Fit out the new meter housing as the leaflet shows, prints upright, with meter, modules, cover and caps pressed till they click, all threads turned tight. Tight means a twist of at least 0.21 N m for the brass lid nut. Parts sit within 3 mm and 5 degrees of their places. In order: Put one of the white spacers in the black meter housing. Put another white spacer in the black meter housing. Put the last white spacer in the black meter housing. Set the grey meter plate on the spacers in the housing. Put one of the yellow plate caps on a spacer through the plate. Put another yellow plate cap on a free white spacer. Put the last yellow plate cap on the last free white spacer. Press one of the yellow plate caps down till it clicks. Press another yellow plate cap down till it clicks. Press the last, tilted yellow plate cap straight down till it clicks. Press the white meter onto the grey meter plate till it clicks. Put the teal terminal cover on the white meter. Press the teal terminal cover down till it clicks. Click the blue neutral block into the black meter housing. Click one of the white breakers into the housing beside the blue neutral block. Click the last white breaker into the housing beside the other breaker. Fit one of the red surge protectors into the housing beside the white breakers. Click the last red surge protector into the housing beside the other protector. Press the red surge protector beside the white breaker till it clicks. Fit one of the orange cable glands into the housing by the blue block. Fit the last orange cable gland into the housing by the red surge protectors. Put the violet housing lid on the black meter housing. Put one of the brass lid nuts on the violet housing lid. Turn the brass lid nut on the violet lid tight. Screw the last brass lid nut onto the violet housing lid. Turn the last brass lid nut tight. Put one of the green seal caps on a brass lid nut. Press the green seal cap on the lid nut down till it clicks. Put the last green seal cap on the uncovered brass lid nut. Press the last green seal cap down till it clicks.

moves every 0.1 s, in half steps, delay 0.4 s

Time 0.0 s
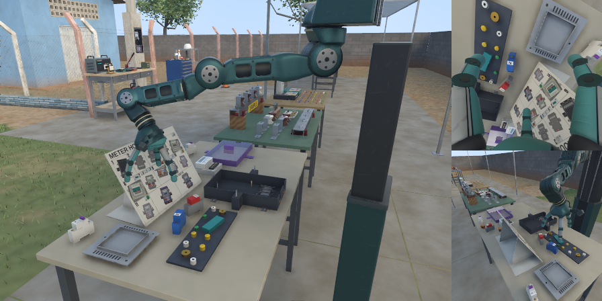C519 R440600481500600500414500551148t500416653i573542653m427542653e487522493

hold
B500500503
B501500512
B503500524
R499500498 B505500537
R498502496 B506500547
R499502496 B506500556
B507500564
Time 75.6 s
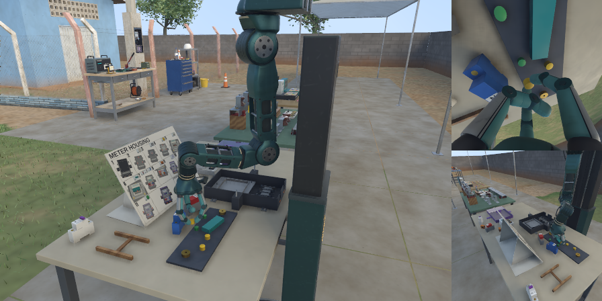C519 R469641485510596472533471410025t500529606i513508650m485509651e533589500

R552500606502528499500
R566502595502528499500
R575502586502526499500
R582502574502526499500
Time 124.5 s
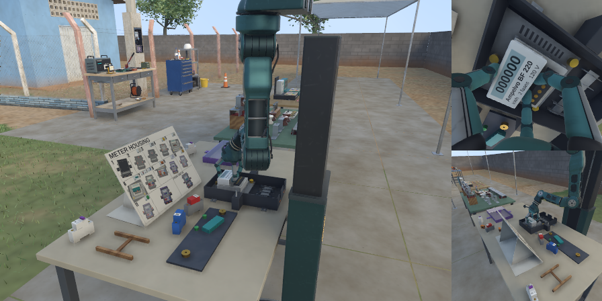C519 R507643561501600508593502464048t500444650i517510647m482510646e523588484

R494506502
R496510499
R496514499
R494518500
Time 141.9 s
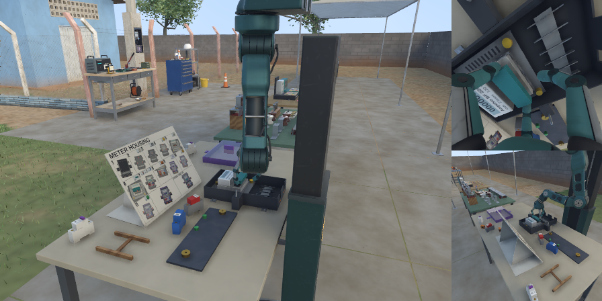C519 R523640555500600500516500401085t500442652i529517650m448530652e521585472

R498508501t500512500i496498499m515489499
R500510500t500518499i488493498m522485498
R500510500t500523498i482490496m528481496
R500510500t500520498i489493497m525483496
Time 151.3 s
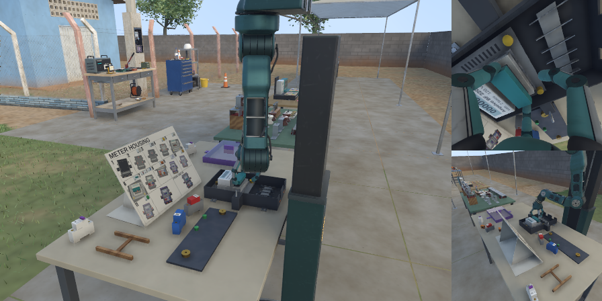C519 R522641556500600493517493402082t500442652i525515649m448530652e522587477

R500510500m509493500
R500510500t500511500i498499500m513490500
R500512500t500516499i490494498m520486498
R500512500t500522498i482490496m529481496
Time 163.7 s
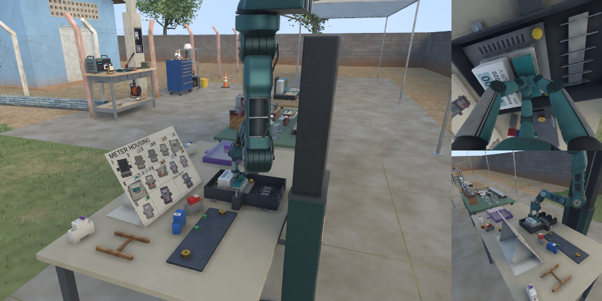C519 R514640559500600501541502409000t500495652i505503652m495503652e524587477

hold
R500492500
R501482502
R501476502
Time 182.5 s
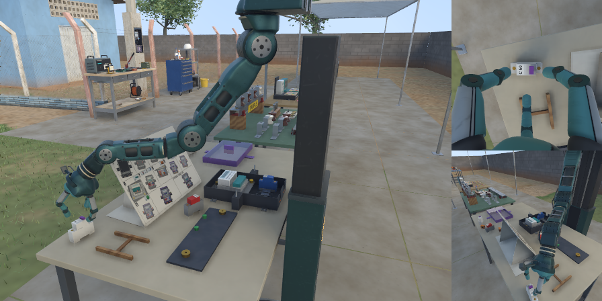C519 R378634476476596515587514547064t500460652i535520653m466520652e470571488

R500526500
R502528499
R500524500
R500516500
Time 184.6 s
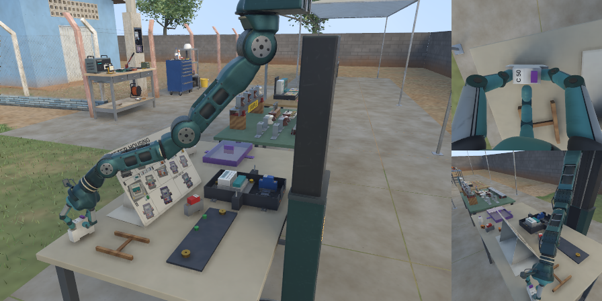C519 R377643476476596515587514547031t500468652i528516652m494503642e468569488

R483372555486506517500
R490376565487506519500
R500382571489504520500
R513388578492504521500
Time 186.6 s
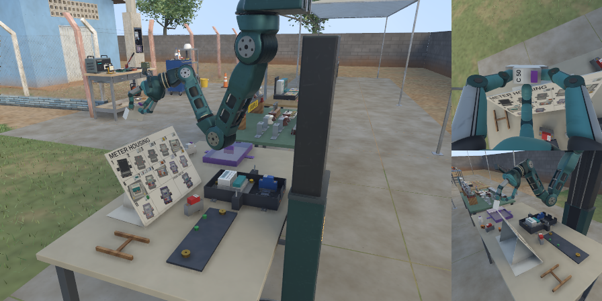C519 R420563557439574528578551537031t500468652i528516652m494503644e499583521

R623536549507520488500
R623540541505522488500
R624544532501524489500
R625546521497524489500
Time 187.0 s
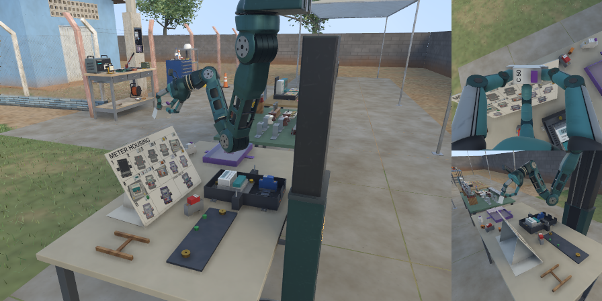C519 R445568572447574542585543531031t500468652i528516652m494503644e512586518

R627550512495526489500
R626552502493530490500
R627554491491534490500
R623556480487536491500
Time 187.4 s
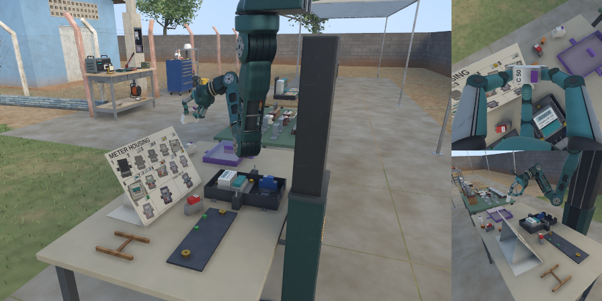C519 R472576580460576551592536518031t500468652i528516652m494503644e521588510

R620556468483540493500
R617558457482544495500
R611556446480548496500
R603558434477550499500
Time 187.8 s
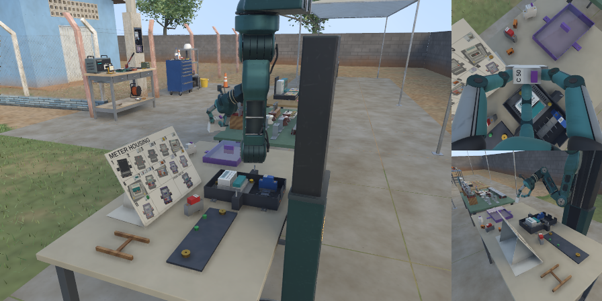C519 R500587580477581554595530496031t500468652i528516652m494503644e523589498

R594560424475554499500
R580568420473554502500
R566578420476550503500
R543580435482538501500
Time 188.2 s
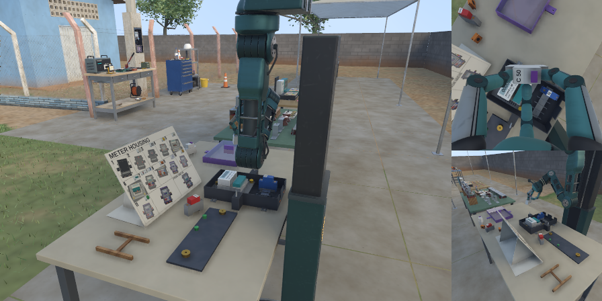C519 R525599570496588547589524462031t500468652i528516652m494503644e516588486

R521568465489522499500
R506550486i476485489
R503532495498502501500
R502516499
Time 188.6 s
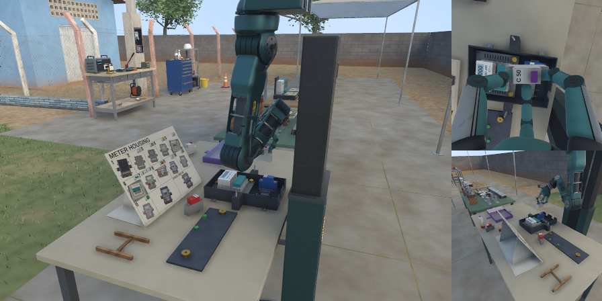C519 R542614553508595530568517429031t500468652i528516652m494503644e503585480

R500508500
hold
hold
hold
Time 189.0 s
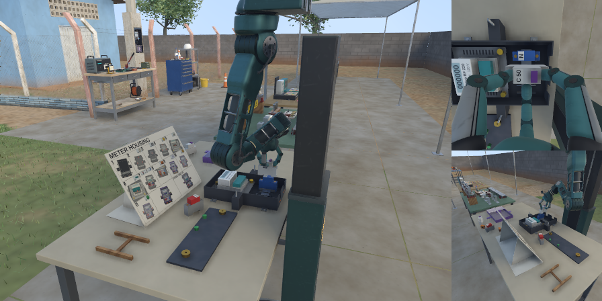C519 R543624550509596526564515424031t500469652i528516652m494503644e501584479

Ri476485488m500500499
Ri476485488
Ri476485489
Ri476485489
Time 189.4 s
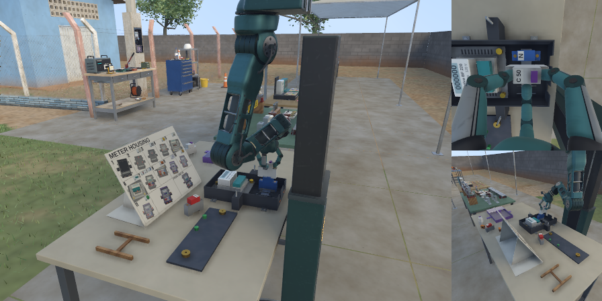C519 R543624550509596526564515424030t500469652i528516652m494503643e501584478

R501502502i476485489m500500501
R499504504i476484489
R500516506501500498500i476484489
R499534502i476484489
R498546501i476484488m500500499
R500550500i476484488
R500552500i476484488
R499552498i476484488
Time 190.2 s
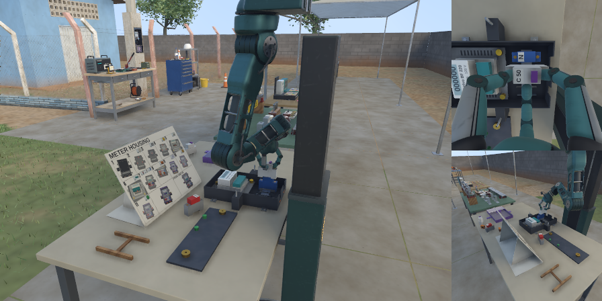C519 R543627551510596527564514424031t500469652i528516652m494503644e501584477

R499542498i476484489m500500501
R500524500i476484489
R500514500i476484488
R500510500i476484489
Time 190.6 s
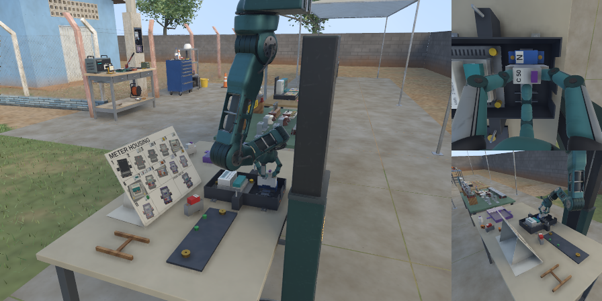C519 R543638551510596527564514424030t500469652i528516652m494503643e500584477

R500508500i476484488m500500499
R500504500i476484488
Ri476484489
Ri476484488
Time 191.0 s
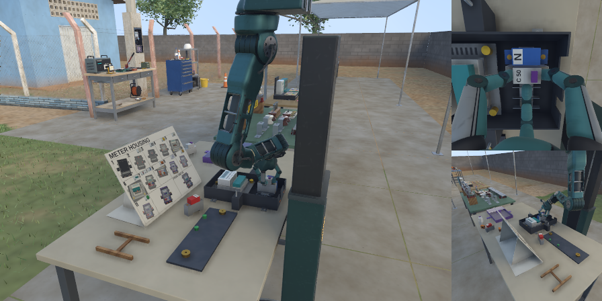C519 R543644551510596527564514424031t500469652i528516652m494503644e501584477

Ri476484489m500500501
R500506500t500529487i466479480m509495494
R500510500t500534483i461476474m514492489
R499514498t500533483i461476474
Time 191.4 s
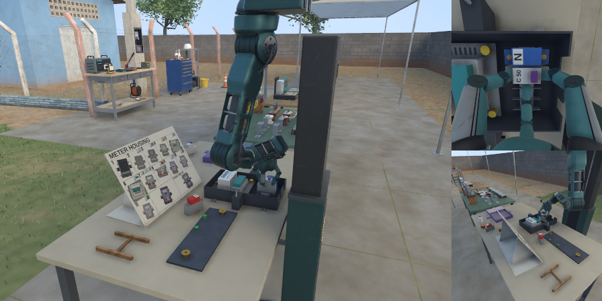C519 R543644551510596527564515424030t500469652i528516652m494503643e501584477

R499518498t500532484i462476475m507496495
R499522498t500531485i463477477m505497497
R499526496i462478476m506496496
R501530498t500532485i461477475m507496495
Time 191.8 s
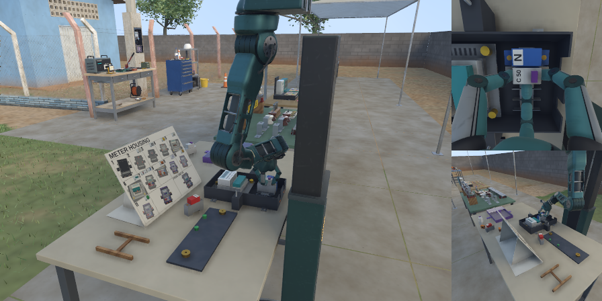C519 R543645551511595528564515425026t500469651i528516652m499500640e501584477

R501534498
R503500503500500500500t500533484i460477474m508495495
R503500503498500501500
Rt500533483i460477473m509495493
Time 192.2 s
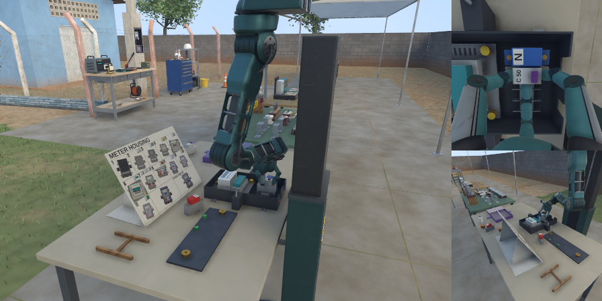C519 R543645551512595530564516425026t500469651i528516651m499501639e500583477

hold
hold
hold
R501500502500500500500
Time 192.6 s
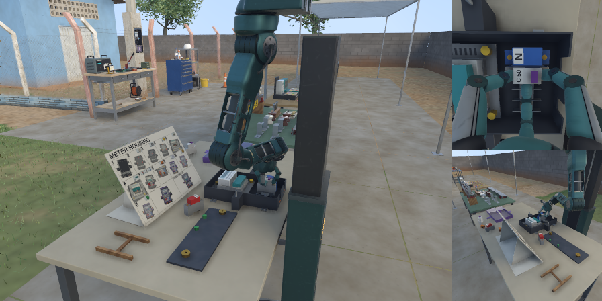C519 R543645551511595530564516425026t500469651i528516652m499501640e499583477

hold
hold
hold
R500500500
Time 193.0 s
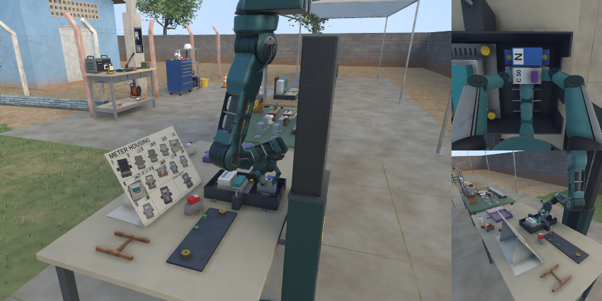C519 R543645551512595530564516425026t500469651i528516652m499500640e500583477

hold
hold
hold
Rt500531485i462478475m508495493
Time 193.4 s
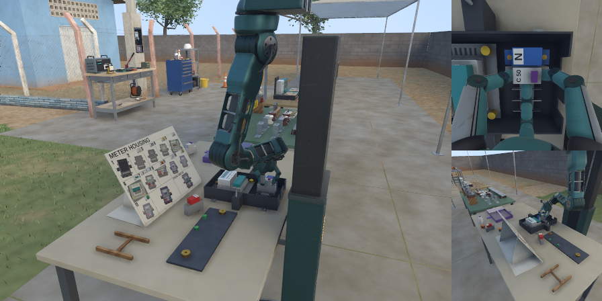C519 R543645551512595530564516425026t500469651i528516652m499500640e499583477

Rt500516495i480488492m504498497
Rt500499500i499500500m500500501
Ri501500500m499501500
Rt500499500i501501500
Rt500499499m497502500
Rt500498500i502501500m497502501
Rt500491500i507504500m482511508
Rt500489501i508505500m474515510
Rt500493500i505503500m475515509
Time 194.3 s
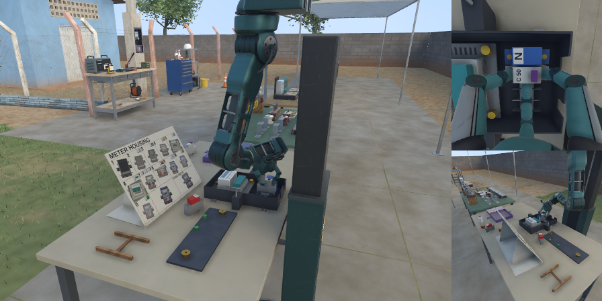C519 R543645551512595530564516425031t500466652i530517652m498501640e499583477

Rt500499500i501500500m482510505
R501498502501504502500t500503500i498499500m490506503
R501492504501508502500
R502482506501506502500
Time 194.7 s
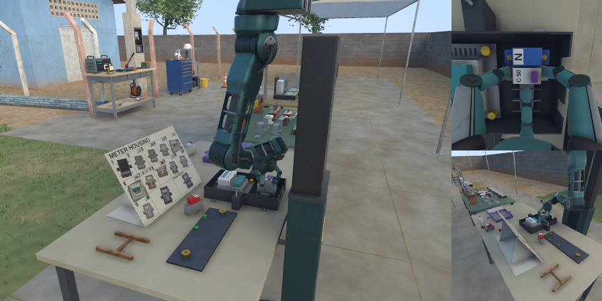C519 R543645551512595530564516425059t500457652i537521652m476514649e499583477

R497474505
R491468511498496501500m499501500
R485466521498492501500
R475468537498486501500
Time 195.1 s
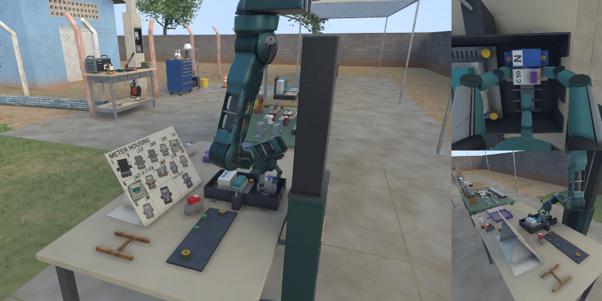C519 R543643552512595530561517423064t500459652i535520652m466519652e500583476

R463472551496480501500
R452474569494474502500
R440474587495466504500
R432474595495462504500
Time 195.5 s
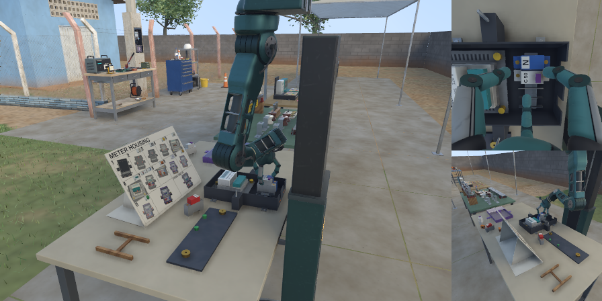C519 R540636556510595529566516426064t500459652i535520652m466520652e504584475

R429474596492462502500
R439478583494466500500
R457484559496472501500
R476490532498482501500
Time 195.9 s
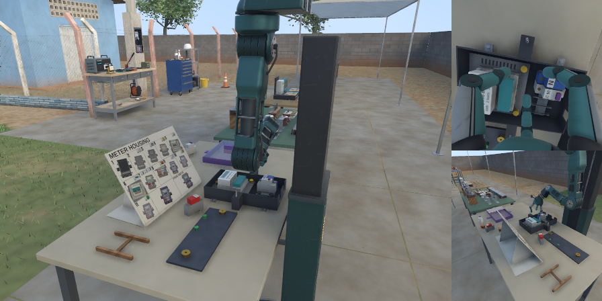C519 R527630574502596526581514443064t500459652i535520652m465520652e519588487

hold
hold
hold
R500500500
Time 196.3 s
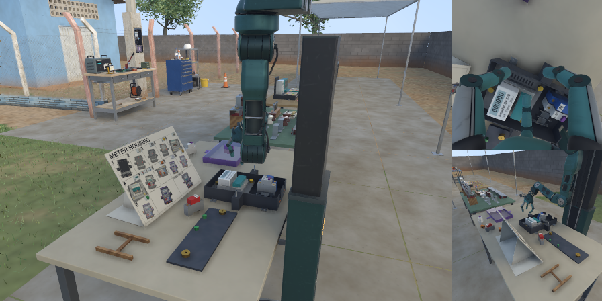C519 R517627587498597522591511460064t500459652i535520652m465520652e524589504

B497500497
B490500488
B481500476
B471501464
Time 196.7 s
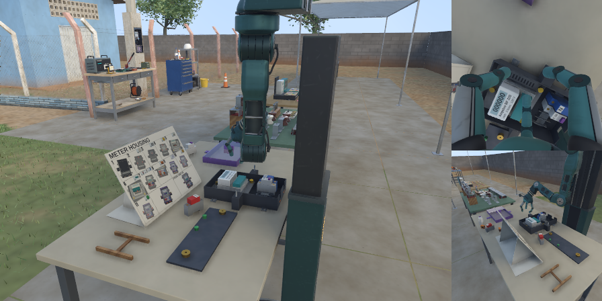C519 R517626587497597523591512461064t500459652i535520652m465520652e524589504

R509498497 B462502453
B454502444
B448503438
B443504431
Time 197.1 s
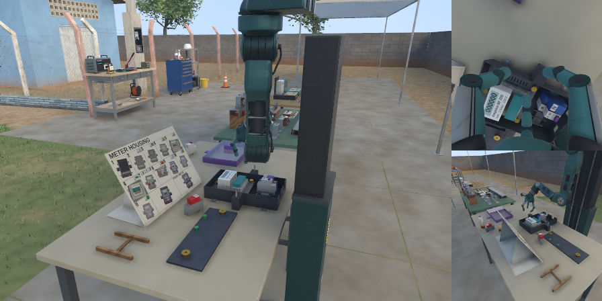C519 R529627586499597523589511455064t500459652i535520652m465520652e532589502

B439504426
B437504426
B436505423
B437505422
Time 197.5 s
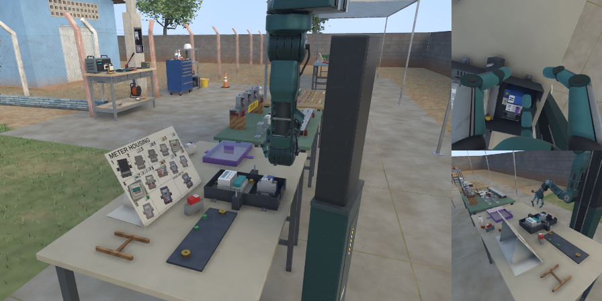C519 R568627576503597522578512439064t500459652i535520652m465520652e554589494

B439505427
B443504433
R497500500 B448503439
B453503445
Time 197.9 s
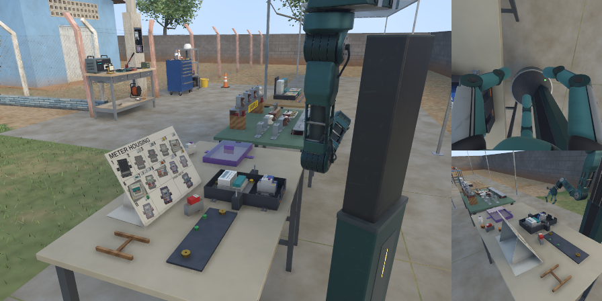C519 R612627554508597521562512422064t500459652i535520652m465520652e579589478

R496500502 B461502453
B470502464
B479501475
B488501487
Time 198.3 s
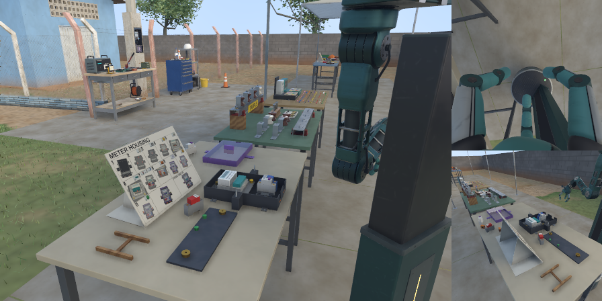C519 R643626529512597519546512412064t500459652i535520652m465520652e596589460

R494502506 B497501494
B505501491
B511501480
B517500467
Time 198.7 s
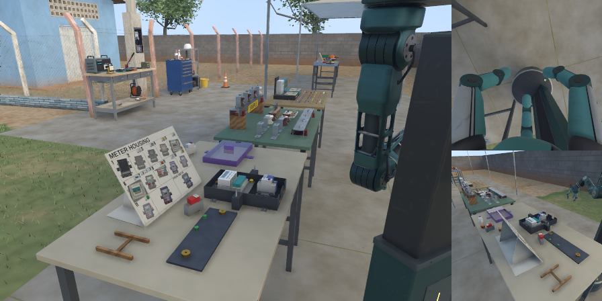C519 R655626516513597519538512408064t500460652i535520652m465520652e602589451

R502500501 B522500456
B527499448
B531499440
B535498433
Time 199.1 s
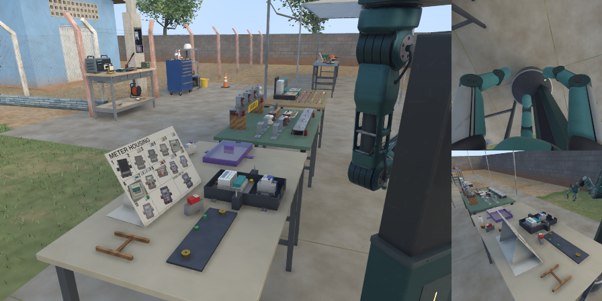C519 R656626518514597518534512407064t500459652i535520652m465520652e601589455

B539498426
B542497421
B544496418
B546496415
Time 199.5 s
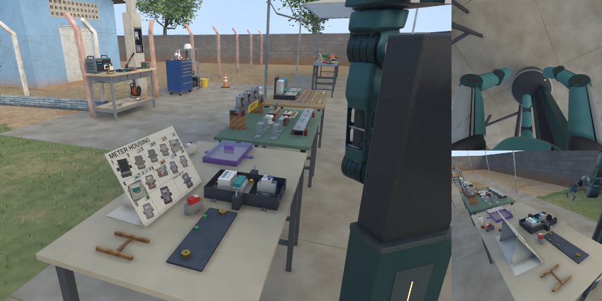C519 R665626520517597515519512403064t500459652i535520652m465520652e601589468

B546496416
R502500500 B546496416
R502500498 B546496418
B545496421
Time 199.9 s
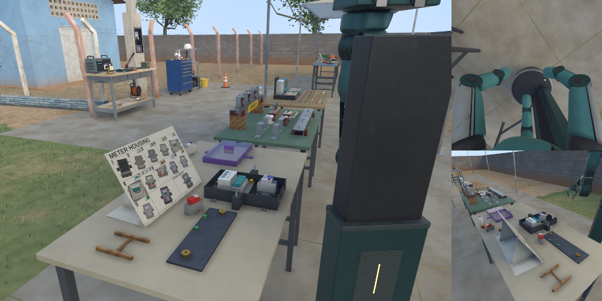C519 R679626522520597511496512401064t500459652i535520652m465520652e604589486

B542496425
B538496432
B535497440
R499500498 B531497449
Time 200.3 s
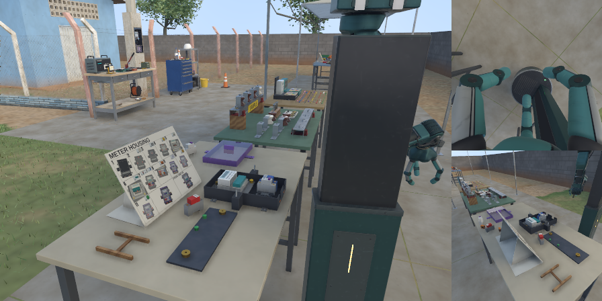C519 R693626520522597506472512405064t500459652i535520652m465520652e612589503

B526498456
B521498465
B516498475
B510498484
